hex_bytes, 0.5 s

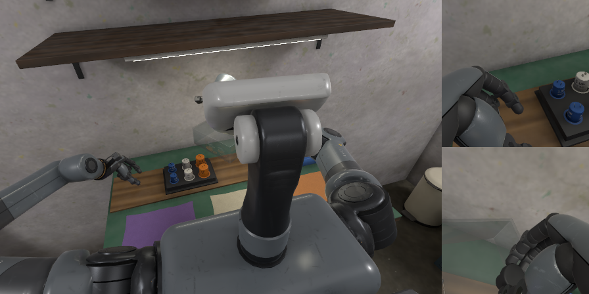R -15 490 804, -1 100 0, 2 0 100, 23, tips 17 24 123, 25 64 125, 6 64 125, -14 59 121. L -325 579 601, 49 86 13, 32 -4 -95, 24, tips 16 -19 123, 26 -74 125, 6 -44 75, -13 -40 67. Base. Camera 715, -2 61 80, 100 4 0

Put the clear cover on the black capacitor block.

9E16D78027FB80047AEA4800800800800800800800800800800800800800800800800800800C15800800800800800800800800800800800800800800800
